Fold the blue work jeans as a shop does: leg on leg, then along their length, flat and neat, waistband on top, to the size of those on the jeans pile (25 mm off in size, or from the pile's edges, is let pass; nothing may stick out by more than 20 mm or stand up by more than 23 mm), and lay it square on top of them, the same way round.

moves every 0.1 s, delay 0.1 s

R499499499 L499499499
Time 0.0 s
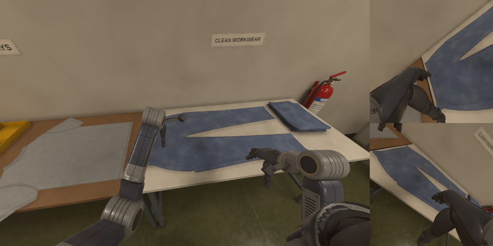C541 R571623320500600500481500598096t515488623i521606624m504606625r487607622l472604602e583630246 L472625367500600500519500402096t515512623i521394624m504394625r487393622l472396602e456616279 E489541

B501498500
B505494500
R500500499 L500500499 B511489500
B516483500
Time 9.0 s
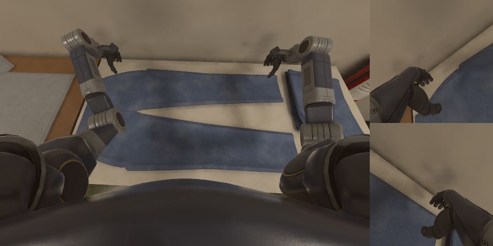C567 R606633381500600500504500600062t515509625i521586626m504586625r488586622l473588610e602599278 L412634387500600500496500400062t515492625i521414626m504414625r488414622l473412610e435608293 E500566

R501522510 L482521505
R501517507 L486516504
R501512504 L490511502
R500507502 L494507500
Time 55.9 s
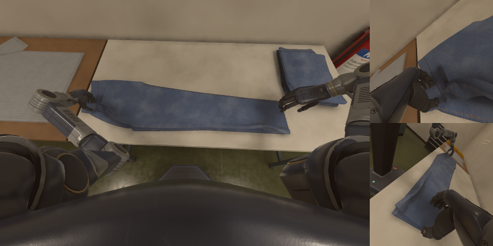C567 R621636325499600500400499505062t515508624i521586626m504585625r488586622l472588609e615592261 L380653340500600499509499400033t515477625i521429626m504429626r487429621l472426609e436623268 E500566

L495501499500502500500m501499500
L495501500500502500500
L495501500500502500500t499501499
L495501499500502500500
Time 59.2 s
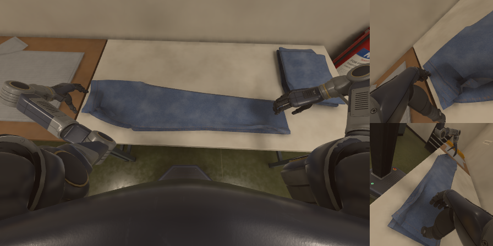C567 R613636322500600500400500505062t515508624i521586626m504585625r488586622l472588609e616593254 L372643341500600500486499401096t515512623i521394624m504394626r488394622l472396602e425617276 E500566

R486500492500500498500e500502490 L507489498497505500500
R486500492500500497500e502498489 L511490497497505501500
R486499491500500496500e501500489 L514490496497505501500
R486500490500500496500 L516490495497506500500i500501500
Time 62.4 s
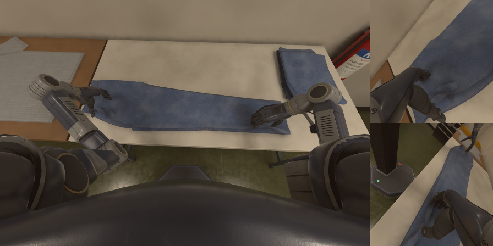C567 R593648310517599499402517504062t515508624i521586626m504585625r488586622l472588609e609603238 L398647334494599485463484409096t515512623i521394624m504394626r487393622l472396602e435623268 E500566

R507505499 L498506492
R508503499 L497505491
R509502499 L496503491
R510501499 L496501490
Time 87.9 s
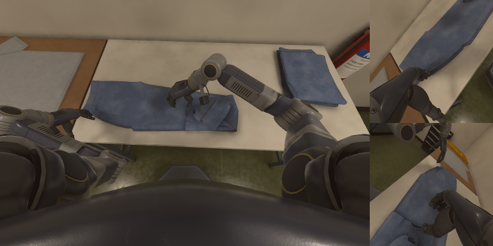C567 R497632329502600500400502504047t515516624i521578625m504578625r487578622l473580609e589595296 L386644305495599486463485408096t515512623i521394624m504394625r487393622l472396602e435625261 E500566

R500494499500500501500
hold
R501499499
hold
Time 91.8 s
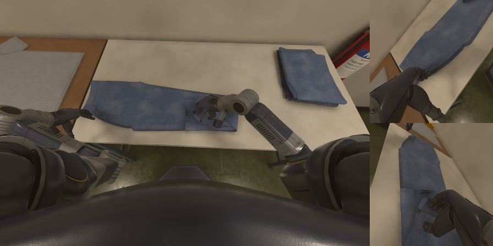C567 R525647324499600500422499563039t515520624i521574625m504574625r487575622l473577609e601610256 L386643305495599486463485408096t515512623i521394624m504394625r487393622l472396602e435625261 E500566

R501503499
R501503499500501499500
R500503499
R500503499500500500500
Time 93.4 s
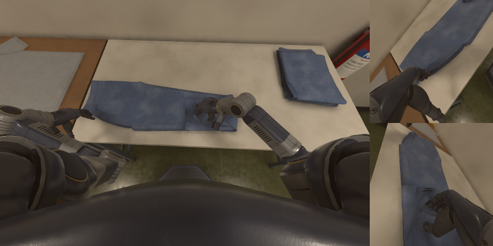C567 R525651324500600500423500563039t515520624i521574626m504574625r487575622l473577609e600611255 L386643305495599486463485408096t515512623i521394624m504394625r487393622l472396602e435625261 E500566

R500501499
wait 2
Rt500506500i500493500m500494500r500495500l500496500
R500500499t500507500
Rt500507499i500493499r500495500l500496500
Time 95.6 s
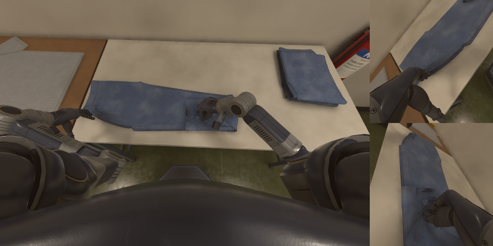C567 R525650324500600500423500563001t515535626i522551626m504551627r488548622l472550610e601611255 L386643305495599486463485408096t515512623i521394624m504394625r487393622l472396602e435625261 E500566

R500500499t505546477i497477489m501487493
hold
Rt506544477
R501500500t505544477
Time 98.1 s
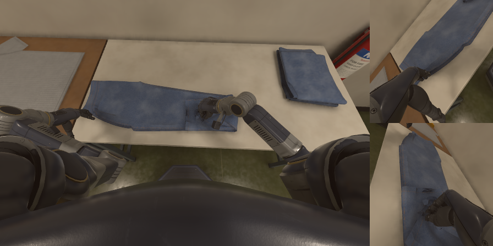C567 R525650324500600500423500564000t515538626i522552626m501551626r487548622l472550610e600611255 L386643305495599486463485408096t515512623i521394624m504394625r487393622l472396602e435625261 E500566

R499489502500502500500
R498486503500502500500
R497486503500502500500
R497487504500503500500
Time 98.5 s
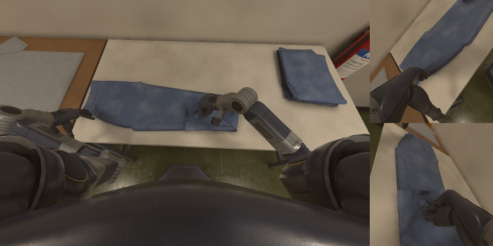C567 R524645325500600500425500566000t515538626i522552626m501551626r487547622l472550610e600611257 L386643305495599486463485408096t515512623i521394624m504394625r487393622l472396602e435625261 E500566

R497487505500504500500
R497488506501505500500
R497489506501505500500
R496489506500505500500
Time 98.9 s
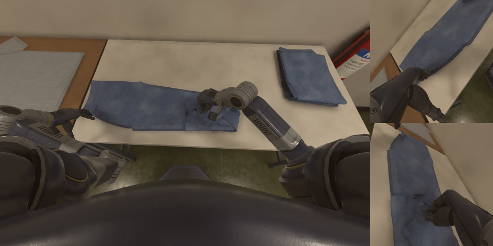C567 R522640328500600500429500571000t515538626i522552626m501551626r487547622l472550610e598611261 L386643305495599486463485408096t515512623i521394624m504394625r487393622l472396602e435625261 E500566

R496491506500504500500
R497494505500503500500
R499496503
hold
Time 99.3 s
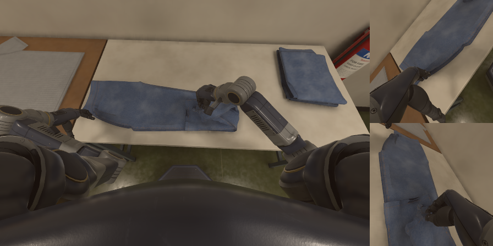C567 R521636331500600500433500574000t515538626i522552626m501551626r487547622l472550610e597611266 L386643305495599486463485408096t515512623i521394624m504394625r487393622l472396602e435625261 E500566

hold
hold
R499499501500502500500
R498499504500504500500
R496499507500505500500
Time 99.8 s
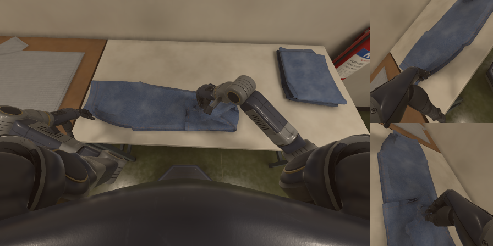C567 R521636332500600500435500576000t515538626i522552626m501551626r487547622l472550610e596611267 L386643305495599486463485408096t515512623i521394624m504394625r487393622l472396602e434625261 E500566

R494498509501507500500
R494498510501509500500
R494498510500509500500
R494498510500508500500
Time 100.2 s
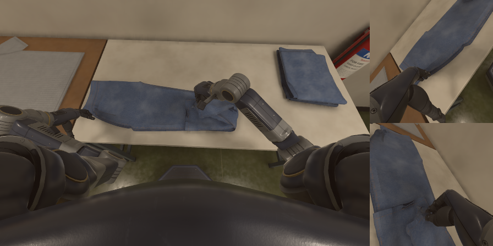C567 R518636336500600500444500583000t515538626i522552626m501551626r487547622l472550610e592612272 L386643305495599486463485408096t515512623i521394624m504394625r487393622l472396602e435625261 E500566

R495498510501508500500
R496498507501506500500
R497498504500504500500
R499499502
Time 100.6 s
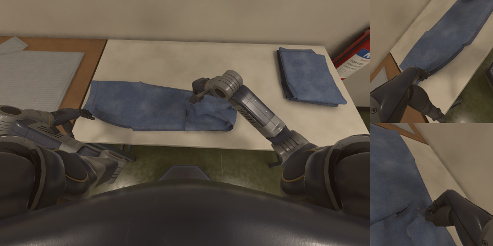C567 R516635340500600500452500588000t515538626i522552626m501551626r487547622l472550610e589612275 L386643305495599486463485408096t515512623i521394624m504394625r487393622l472396602e435625261 E500566

hold
hold
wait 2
R500501497
R500502495500501500500
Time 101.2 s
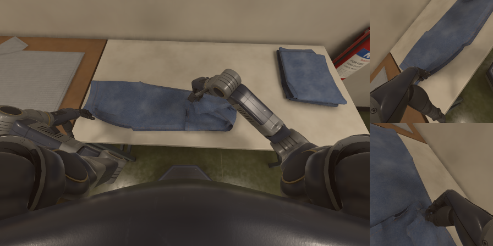C567 R516635340500600500454500589000t515538626i522552626m501551626r487547622l472550610e589611276 L386643305495599486463485408096t515512623i521394624m504394625r487393622l472396602e435625261 E500566

R502504492500502500500
R503506490500503500500
R502506488500503500500
R502506488500503500500
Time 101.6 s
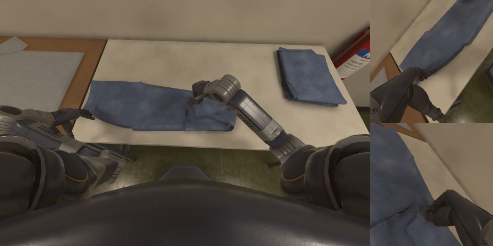C567 R516638336500600500457500590000t515538626i522552626m501551626r487547622l472550610e588614271 L386643305495599486463485408096t515512623i521394624m504394625r487393622l472396602e435625261 E500566

R501507488500503500500
R501507488500503500500
R502507489e500504488
R502506489500502500500e501503489
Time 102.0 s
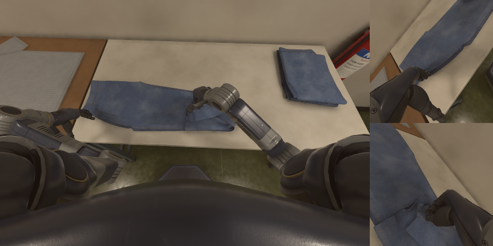C567 R517641332500600500461500592000t515538626i522552626m501551626r487547622l472550610e587617264 L386643305495599486463485408096t515512623i521394624m504394625r487393622l472396602e435625261 E500566

R502504491500502500500
R501503494
R500501497500501500500
hold
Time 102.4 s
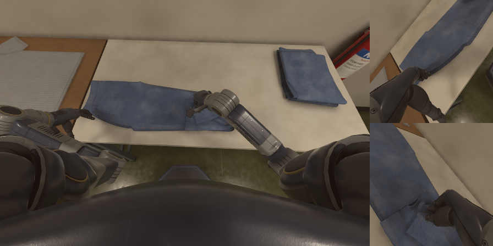C567 R517642329500600500463500593000t515538626i522552626m501551626r487547622l472550610e587618261 L386643305495599486463485408096t515512623i521394624m504394625r487393622l472396602e435625261 E500566

R501500499
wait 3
Rt503530486i498488494m503495496r499507501l499506501
Rt501502496i499507499m502511499r499516501l498518501
Rt500482499i499521499m502520500r499525500l500525500
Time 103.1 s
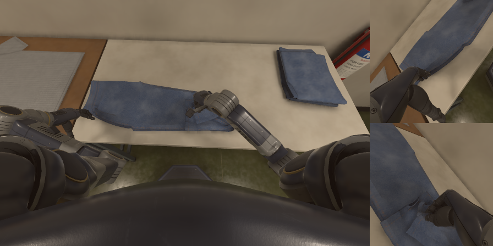C567 R517643329500600500463500593000t515538626i522553626m502552626r487548622l472550610e587618261 L386643305495599486463485408096t515512623i521394624m504394625r487393622l472396602e435625261 E500566

Rt500476499i500519499m501522499r501518499l501521499
Rt500477500i500519499
Rt500491500i500507500m501507500r501507499l501505499
Rr500505500
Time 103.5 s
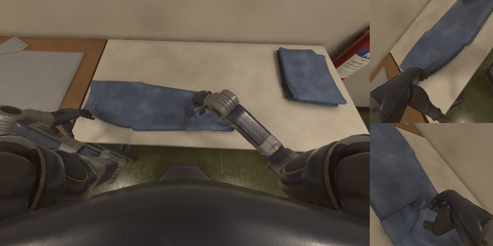C567 R517643329500600500463500593039t515520624i521573625m504574625r487571622l472575610e587618261 L386643305495599486463485408096t515512623i521394624m504394625r487393622l472396602e435625261 E500566

Rm500499500
Rt500501500i500499500
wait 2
R501499499
hold
R501498499
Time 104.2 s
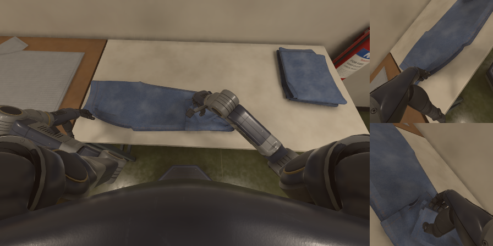C567 R517642329500600500463500593042t515518624i521575625m504575625r487576622l472577609e587618261 L386643305495599486463485408096t515512623i521394624m504394625r487393622l472396602e435625261 E500566

R501498499
R501498499
R502497499
R502496500500499500500
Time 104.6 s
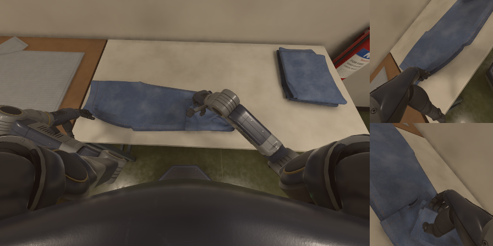C567 R517642329500600500463500593042t515518624i521575625m504575625r487576622l472577609e587618261 L386643305495599486463485408096t515512623i521394624m504394625r487393622l472396602e435625261 E500566

R504494501500498499500
R505492501
R507490501500499500500
R508489501500498501500
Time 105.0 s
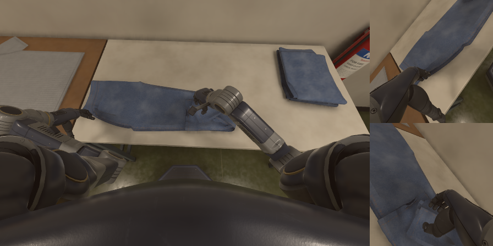C567 R519638330501600500461500592042t515518624i521575625m504575625r487576622l472577609e589617263 L386643305495599486463485408096t515512623i521394624m504394625r487393622l472396602e435625261 E500566

R509488502
R508488502500499500500
R507489502500499500500
R506491501500499500500
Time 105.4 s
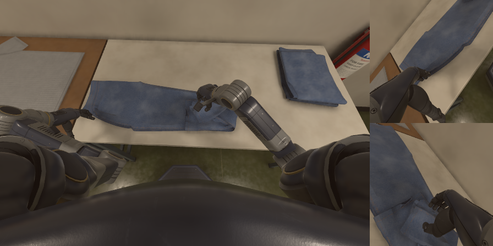C567 R523633331500600500459500591042t515518624i521575625m504575625r487576622l472577609e591615265 L386643305495599486463485408096t515512623i521394624m504394625r487393622l472396602e435625261 E500566

R504493500500499500500
R503495500
hold
hold
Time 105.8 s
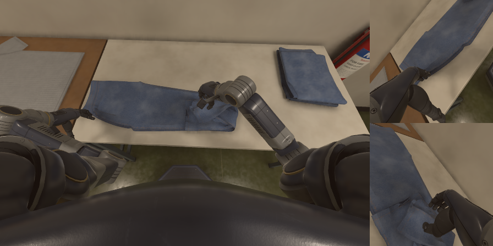C567 R524631332500600500458500591042t515518624i521575625m504575625r487576622l472577609e592614266 L386643305495599486463485408096t515512623i521394624m504394625r487393622l472396602e435625261 E500566

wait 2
R499502500t500504500i500496500m500496500r500496500l500496500
R498504501500499500500t500509499m500498500
R497507503500498500500t500503500i500497500m500497500r500497500l500497500
R497510505500497500500t500510498i500495499m500497499r500499500
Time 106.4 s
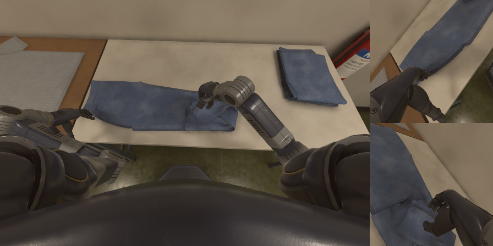C567 R523633332500600500457500590034t515523624i521572625m504573625r487572622l472574609e592614266 L386643305495599486463485408096t515512623i521394624m504394625r487393622l472396602e435625261 E500566

R496511505500497500500t501519495i500489498m500493499
R495511506501497500500t500498500i500500501m500499500
R496511506501497500500i500503501
R496510505500497500500t499487503i500506501
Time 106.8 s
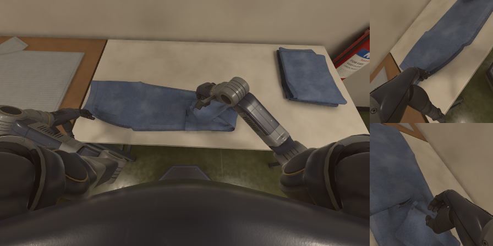C567 R521638335500600500453500588020t516532622i521567625m504568625r487572622l472574609e591614266 L386643305495599486463485408096t515512623i521394624m504394625r487393622l472396602e435625261 E500566

R497508503e502498504
R498505502500499500500e502498503
hold
R500500500
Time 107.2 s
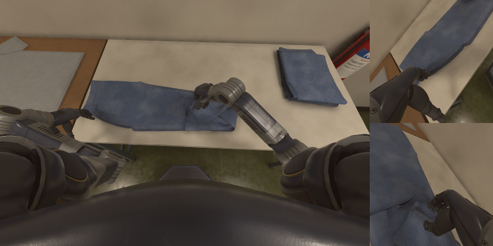C567 R520641337501600500450501587033t515522624i521571625m504570625r487572622l472574609e591614268 L386643305495599486463485408096t515512623i521394624m504394625r487393622l472396602e435625261 E500566

hold
hold
R502500500
R504500501
R507501502501501500500
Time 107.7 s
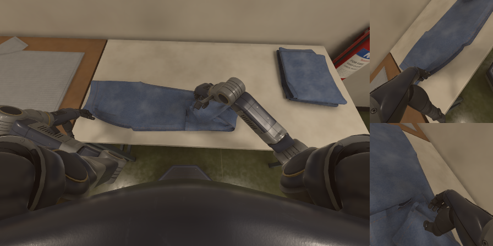C567 R520641337501600500450501587033t515522624i521571625m504570625r487572622l472574609e591614268 L386643305495599486463485408096t515512623i521394624m504394625r487393622l472396602e435625261 E500566

R509502504501502501500
R508503504500502501500
R506504503500503500500
R503506501
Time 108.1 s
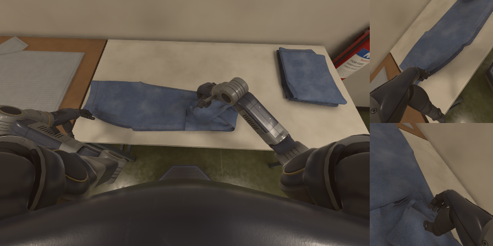C567 R524643340500600500454500589033t515522624i521571625m504570625r487572622l472574609e591614266 L386643305495599486463485408096t515512623i521394624m504394625r487393622l472396602e434625261 E500566

R501507499
R501507499
R501507499
R500506499
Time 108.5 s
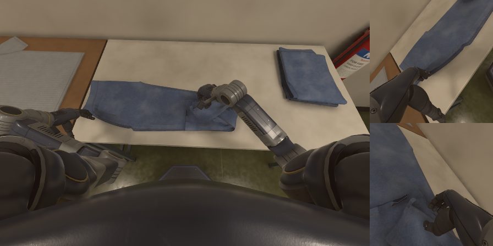C567 R524646340500600500454500589033t515522624i521571625m504570625r487572622l472574609e591615264 L386643305495599486463485408096t515512623i521394624m504394625r487393622l472396602e435625261 E500566

R500504499
hold
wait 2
Rt500506500i500495500m500496500r500495500l500495500
hold
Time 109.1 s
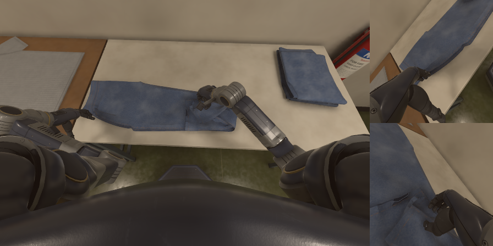C567 R524647340500600500454500589033t515522624i521571625m504570625r487572622l472574609e591616263 L386643305495599486463485408096t515512623i521394624m504394625r487393622l472396602e435625261 E500566

Ri500495500m500496500r500495500l500495500
Rt500505500i500495500m500496500r500495500l500495500
Rt500504500i500495500m500496500r500495500l500495500
Rt500504500i500495500m500496500r500495500l500495500
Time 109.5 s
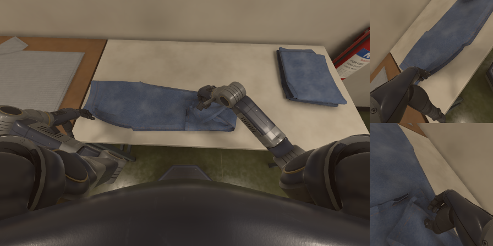C567 R524647340500600500454500589022t515528624i521565625m504566625r487566622l472568609e591616263 L386643305495599486463485408096t515512623i521394624m504394625r487393622l472396602e435625261 E500566

Rt500505500i500494500m500495500r500495500l500494500
Rt500505500i500495500m500496500r500495500l500494500
Rt500505500i500494500m500495500r500495500l501494500
Rt500505500i500494500m500495500r500495500l501494500
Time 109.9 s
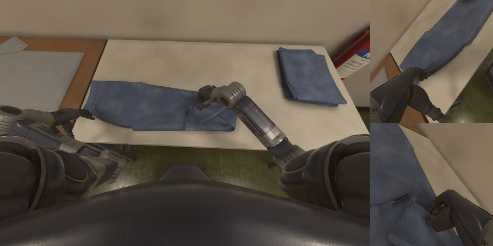C567 R524647340500600500454500589011t515533625i521558626m504560625r487560622l472561609e591616263 L386643305495599486463485408096t515512623i521394624m504394625r487393622l472396602e435625261 E500566

Rt500505500i500494500m500495500r500495500l500494500
Rt500506500i500494499m500495500r500494500l500495500
Rt500506499i500493498m500495500r500494500l500494500
Rt500508499m500495500r500494500
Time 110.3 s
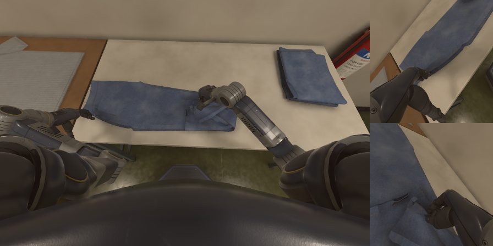C567 R524647340500600500454500589001t515537625i521553626m504554625r487553622l472553609e591616263 L386643305495599486463485408096t515512623i521394624m504394625r487393622l472396602e435625261 E500566

Rt500504499i500495499m500494500r500495500
Ri499498499m500494499
Rt502519493i498490496m501495497
Rt504534486i498483493m501493495
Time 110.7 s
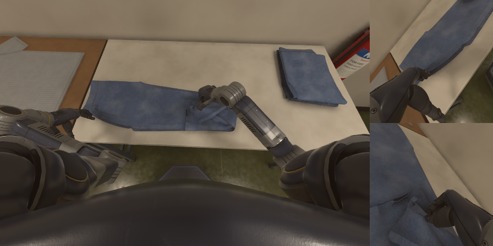C567 R524647340500600500454500589000t514536626i521552626m503550626r487547622l472549609e591616263 L386643305495599486463485408096t515512623i521394624m504394625r487393622l472396602e435625261 E500566

Rt506543477i498477489m501490493
Ri499476489
hold
Ri499475488
